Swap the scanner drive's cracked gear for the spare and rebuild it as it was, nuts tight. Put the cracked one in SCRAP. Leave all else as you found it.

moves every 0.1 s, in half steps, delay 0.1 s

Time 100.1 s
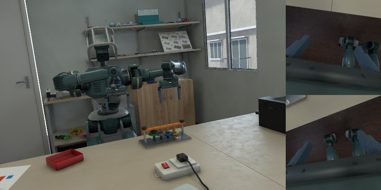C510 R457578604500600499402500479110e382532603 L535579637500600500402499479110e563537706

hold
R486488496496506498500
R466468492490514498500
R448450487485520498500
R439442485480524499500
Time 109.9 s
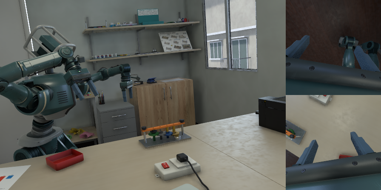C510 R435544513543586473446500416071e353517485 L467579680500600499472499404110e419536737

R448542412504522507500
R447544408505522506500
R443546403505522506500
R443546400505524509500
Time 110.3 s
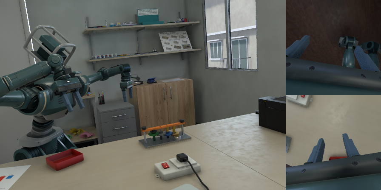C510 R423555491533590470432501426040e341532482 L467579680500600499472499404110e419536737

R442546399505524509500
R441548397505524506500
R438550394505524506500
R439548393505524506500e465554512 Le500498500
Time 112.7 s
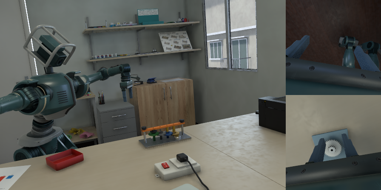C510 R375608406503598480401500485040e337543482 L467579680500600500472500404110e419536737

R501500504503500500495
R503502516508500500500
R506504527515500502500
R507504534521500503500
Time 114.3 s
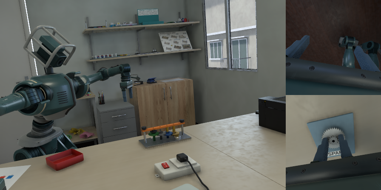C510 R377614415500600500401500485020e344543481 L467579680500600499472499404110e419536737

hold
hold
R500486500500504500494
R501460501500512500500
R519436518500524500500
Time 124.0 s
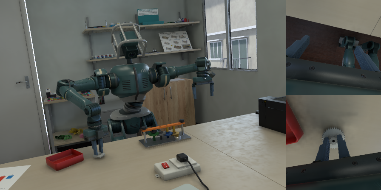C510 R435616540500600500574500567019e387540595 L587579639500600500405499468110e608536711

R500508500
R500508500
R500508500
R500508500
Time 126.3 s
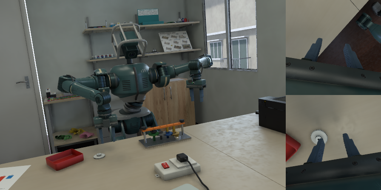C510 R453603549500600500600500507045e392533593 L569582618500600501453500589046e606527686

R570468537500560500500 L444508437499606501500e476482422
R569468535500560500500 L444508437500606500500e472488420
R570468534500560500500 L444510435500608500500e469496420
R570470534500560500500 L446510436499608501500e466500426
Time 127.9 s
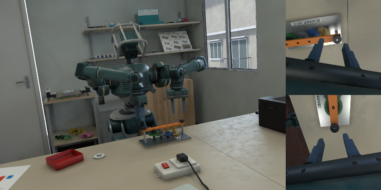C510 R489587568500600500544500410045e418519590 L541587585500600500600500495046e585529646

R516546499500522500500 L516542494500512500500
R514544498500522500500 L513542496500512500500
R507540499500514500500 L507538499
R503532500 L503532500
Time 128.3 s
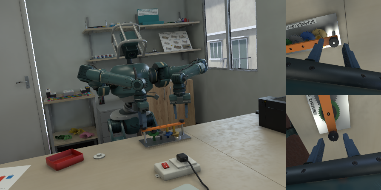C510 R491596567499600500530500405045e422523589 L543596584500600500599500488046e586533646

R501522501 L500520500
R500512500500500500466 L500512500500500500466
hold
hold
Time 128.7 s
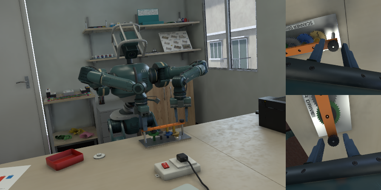C510 R491600567499600500530500405037e422525589 L543599584500600500599500488032e586535645

hold
hold
hold
R500500500500492500500 L500500500500494500500
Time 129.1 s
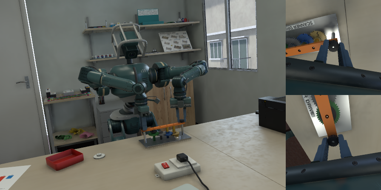C510 R491600567499600500531500405024e422525589 L543599584500600500599500488023e586535645

R500500500500452500500 L500500500500454500500e497488500
R500500500501408499500 L500500500500408500500
R500500500501384499500 L500500500500384500500
R499500501501380499500 L500500500500380500500e497494497
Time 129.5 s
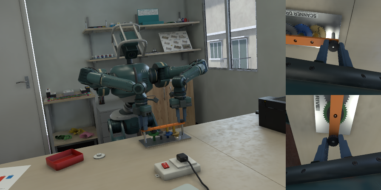C510 R492600567499600500575501434024e421527588 L543599584500600500592500540023e586533645

R499500501501382499500 L500500500500380500500
R499500501501380499500 L500500500500378500500e497488500
R499500501501380499500 L501500501500380500500
R497500503501380499500e492508500 L501500501500380500500
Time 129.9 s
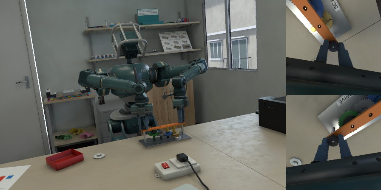C510 R492599567499600500599501514024e421530587 L543599584500600500529500596023e585531645

R497500503501380499500 L501500501500380500500e496488498
R497500503501380499500 L501500501500380500500
R496500501501380499500 L501500501500380500500
R496500501501380499500 L501500501500380500500e496490498
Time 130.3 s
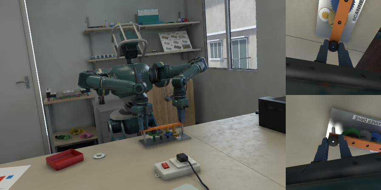C510 R492599567500600499554501584024e420532587 L543599584500600500446500584023e585530645

R496500501503382500500 L500500503500382500500
R496500501503380500500 L500500503501380499500e494484500
R494500500503380500500 L500500503501380499500
R494500500503380500500 L500500503500380500500e494482500
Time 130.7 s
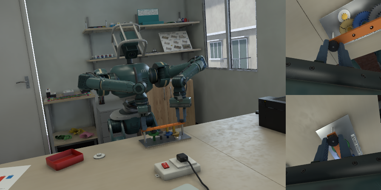C510 R492599568500600499471501596024e420534587 L543599583500600500401500514023e584527645

R494500500503380500500 L500500503500380500500
R494500500501382501500 L500500503500380500500e494484500
R496500498501382501500 L498500504501380501500
R496500498500380500500e500500500 L498500504501380501500e492482500
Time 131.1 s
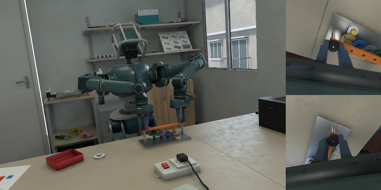C510 R492599568500600500409500541024e419536587 L544599583500600499425500434023e583524645

R496500498500380500500 L498500504501380501500
R496500498500380500500 L498500504501380501500
R497500497500382500500 L498500504501382501500e490482498
R497498497500390500500 L498500504500390500500
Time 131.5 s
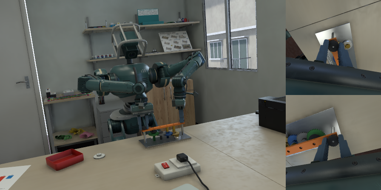C510 R492599568500600500410500457024e419537587 L544598584500600500501500400023e581520645

R497500497500428500500 L497500503500428500500
hold
R499500499
R499500499500500500500 L499500501500500500500
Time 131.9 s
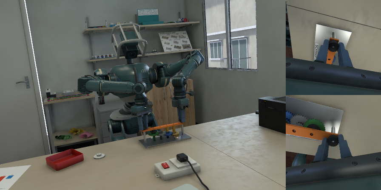C510 R492599568500600500428500430024e419537587 L544598584500600499533499406023e580519645

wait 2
R499500499500502500510 L499500501501502501512
hold
L499500501500500500500
hold
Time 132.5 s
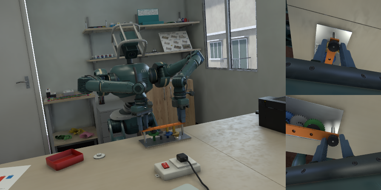C510 R491599567500600500428500431034e419537587 L543598584500600500532500405035e580519645

R500500500500508500500 L500500500500508500500
R500498500500548500500 L500500500500548500500
R500498500500590500500 L500500500500592500500e507512502
R500500500500614500500 L500500500500614500500
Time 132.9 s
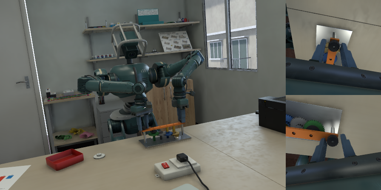C510 R491599567500600500414500449034e419537587 L543598584500600500511500401035e581520645

R500500500500618500500e503490500 L500500500500618500500e508516500
R501500499500620500500 L501500499500620500500
R503498500500620500500 L500500500500620500500e507512502
R500500500501620501500 L500500500500620500500
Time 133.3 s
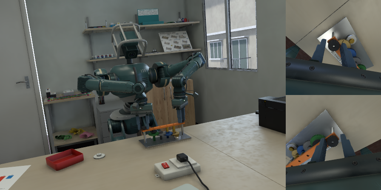C510 R491599567500600500405500531034e419535587 L543598584500600500432500427035e582524645

R500500500501620501500 L500500500500620500500
R500500500499620501500e501488501 L500500500500620500500e506514500
R501500501499620501500 L500500500500620500500
R500498500500620500500 L500500500500620500500
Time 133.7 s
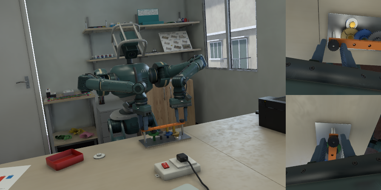C510 R492599567500600500462500592034e420533587 L543598584500600500400500504035e584527645

R500500500500618500500 L500502500500618500500e503510500
R500500500499618501500 L501500499500618500500
R500500500499620501500e507484502 L500498500500620500500
R501500499500620500500 L500500500500620500500
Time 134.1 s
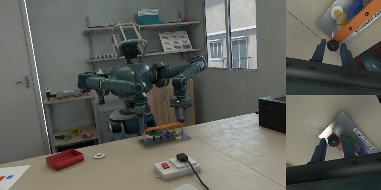C510 R491599567500600500545500590034e420532587 L543598584500600500438500578035e585529645

R501500499500620500500 L500500500500620500500e501508499
R500500500500620500500 L500500500500620500500
R500498500500620500500 L500500500500620500500
R500500500500620500500 L500500500500620500500e500510497
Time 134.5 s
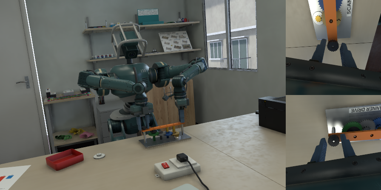C510 R492599567500600500597500524034e420529588 L543598584500600500519500598035e585532645

R500500500501620501500 L500500500500618500500
R500500500501618501500 L500500500500618500500
R500500500499618501500e507482505 L500500500500620500500e503508500
R500498500499620501500 L500500500500620500500
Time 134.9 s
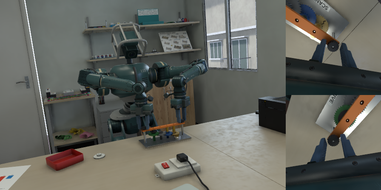C510 R492599567500600500582500442034e421527588 L543598584500600500587500550035e586534645

R500498500501612501485 L500500500500612500484e500502500
R500500500500572500500 L500502500500572500500
hold
R500500500500504500500
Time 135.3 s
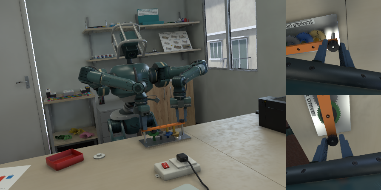C510 R492599567500600500531500405023e422524589 L543599584500600500599500488025e586534645

R501500499500492500500 L500498500500492500500
R501500499500452500495 L500498500500452500493
R501500499500408500500 L500498500500408500504e499490501
R499500499501384499500 L500498500500386500500
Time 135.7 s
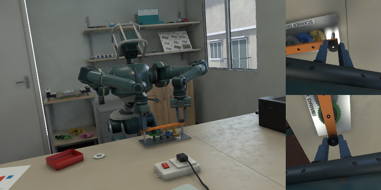C510 R492599567500600500550500414023e422526588 L543599584500600500600500510025e586534645

R500500500501378499500e497510497 L500498500500380500500
R500500500501380499500 L500498500499380499500
R500500500500380500500 L500498500499380499500
R500500500500382500500 L500498500500382500500e497488500
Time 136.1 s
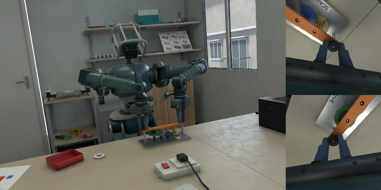C510 R492599567499600500598501482023e421528588 L543599584500600500558500581025e585532645

R499500499501380499500 L501498501500380500500
R499500499501380499500 L501498501500378500500
R499500499500380497500 L501498501500380500500e499490501
R499500499500380497500 L501498501500380500500
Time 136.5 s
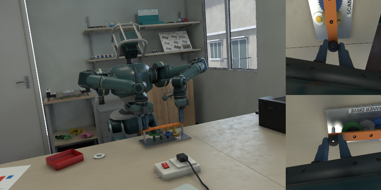C510 R492599567499600500571500571023e420531587 L543598584500600500465500594025e585530645

R499500499501380499500 L501498501500380500500e496482501
R499500499501382499500 L503498503500380500500
R499500499501382499500e497504500 L501498504501380499500
R499500499501380499500 L501500504501380499500
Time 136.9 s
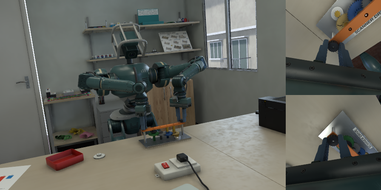C510 R492599567500600500503500600023e420533587 L543598583500600499411500545025e584528645

R499500499501380499500 L501500504501382499500e494484500
R499500499501380499500 L501500504503382500500
R499500499501380499500 L498500504503380500500e492480500
R499500499500382497500 L498500504500380500500
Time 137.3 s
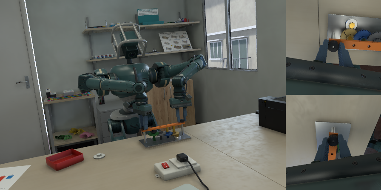C510 R492599568499600500426499567023e420535587 L543598583500600499408500462025e583524645

R499500499500380497500 L498500504500380500500
R499500499499380499500 L498500504501380501500e492480500
R499500499499382499500 L498500504501382501500
R500500497501382499500 L498500504501382501500
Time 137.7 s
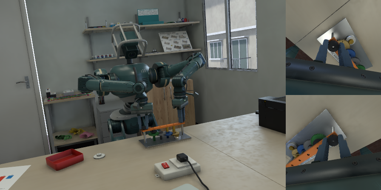C510 R492599568500600500401500488023e419537587 L544598583500600499469499405025e581521645

R500500497501386499500e500502500 L498500504501388501500
R500500497499426499500 L497500503503428500500
R500500497499472499500 L497500503501472499500
hold
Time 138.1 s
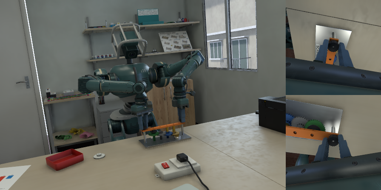C510 R492599568499600500428500431023e419537587 L544598584500600500532500405025e580519645

hold
R500500500500500500500 L500500500500500500500
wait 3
R500500500500500500512 L500500500500500500510
hold
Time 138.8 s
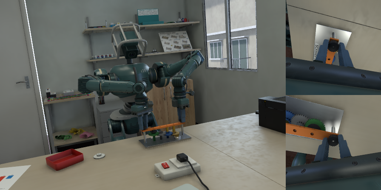C510 R492599568499600500428500430023e419537587 L544598584500600500533500406025e580519645

hold
hold
R500500500500504500500 L500500500500504500500
R500500500500540500500 L499500501500540500500
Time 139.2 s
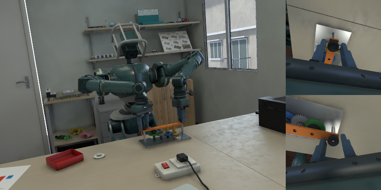C510 R492599567499600500428500430035e419537587 L544598584500600500533500406035e580519645

R499500499500586500500 L499500501501586501500
R500500497500612500500 L499500501501612501500e508516500
R501500499499618501500 L500500500500618500500
R500500500499620501500 L500500500500620500500
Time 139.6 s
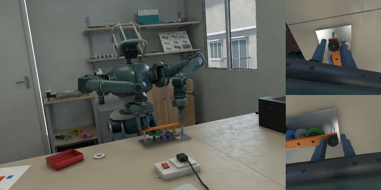C510 R492599567500600500401500484035e419536587 L543598584500600500473500404035e582522645

R500500500500620500500 L500500500500620500500e507516502
R500500500500620500500e501486501 L500500500500620500500
R500500500500620500500 L500500500500620500500
R500498500499620501500 L500500500500620500500
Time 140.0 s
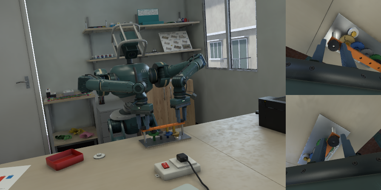C510 R492599567500600500431500572035e419534587 L543598584500600500405500467035e583526645

R500500500499622501500 L501500499500620500500e504514499
R501500501500620500500 L500500500500620500500
R501500501500620500500 L500500500500620500500e503508500
R500500500501618501500 L500502500500620500500
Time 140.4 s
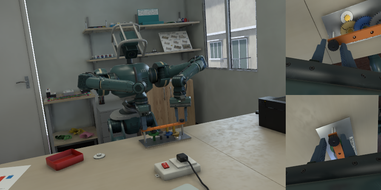C510 R492599567500600500499500600035e420533587 L543598584500600500409500541035e584528645

R500500500500620500500 L499498499500620500500
R500500500499620501500 L500500500500620500500e501510499
R500500500499620501500 L500500500500618500500
R500500500500620500500 L501500501500620500500
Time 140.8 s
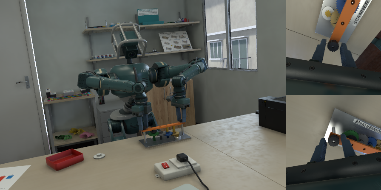C510 R492599567500600500575500566035e420531587 L543598584500600500472500596035e585531645

R500500500500620500500e503484503 L500500500500620500500e503508500
R499500499501620501500 L500500500500620500500
R500498500501618501500 L500500500500618500500
R500500500500620500500 L500500500500620500500e501504501
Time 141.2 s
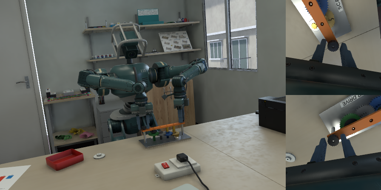C510 R492599567500600500599500486035e421529588 L543598584500600500554500584035e586533645

R500500500499620501500 L500500500500620500500
R500500500499620501500e507480505 L500498500500620500500
R500500500500616500484 L500500500500616500485
R500500500501582501500 L500500500500582500500
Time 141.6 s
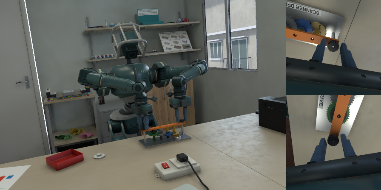C510 R492599567500600500554500416035e422525589 L543598584500600500599500513035e586534645

R500500500501536501500 L500502500500536500500
hold
R501500499499496499500 L499500499500496500500
R501500499499460499493 L500500500500460500494e499490501
